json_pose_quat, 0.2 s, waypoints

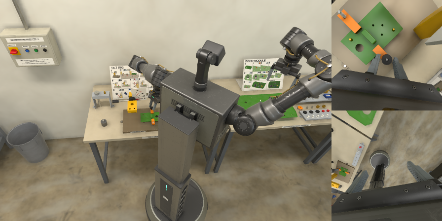R 410 -285 651, 0 0 -100, 0 -100 0, 110. L 259 507 71, -34 6 -94, 19 98 0, 35. Base. Camera -694 -361 1341, 56 42 -71, 63 -78 3
{"right": {"position": [0.410, -0.285, 0.651], "rotation": [0.001, -1.000, 0.000, 0.000], "gripper": 0.110}, "left": {"position": [0.259, 0.507, 0.071], "rotation": [0.173, -0.096, -0.980, -0.016], "gripper": 0.035}, "base": [0.000, 0.000, 0.000]}

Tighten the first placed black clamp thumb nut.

{"right": {"position": [0.409, -0.285, 0.651]}, "left": {"position": [0.259, 0.508, 0.071], "rotation": [0.171, 0.153, -0.973, 0.028]}}
